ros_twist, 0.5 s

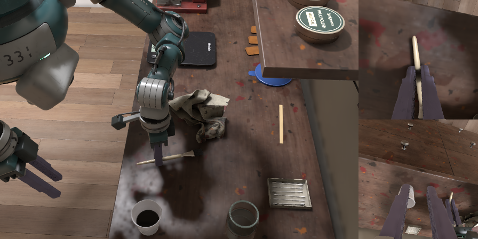R 283 -79 165, 21 31 -93, -82 57 0, 26. L 291 165 23, 0 -1 -100, -88 48 -1, 8. Camera 724 -142 790, -49 43 -76, 67 75 -1

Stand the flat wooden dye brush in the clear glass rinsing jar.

right_twist: {linear: {x: 0.000, y: 0.000, z: 0.000}, angular: {x: 0.00, y: 0.00, z: 0.00}}
right_gripper: {position: 0.026}
left_twist: {linear: {x: 0.155, y: -0.045, z: 0.155}, angular: {x: -0.69, y: -0.18, z: 0.62}}
left_gripper: {position: 0.005}
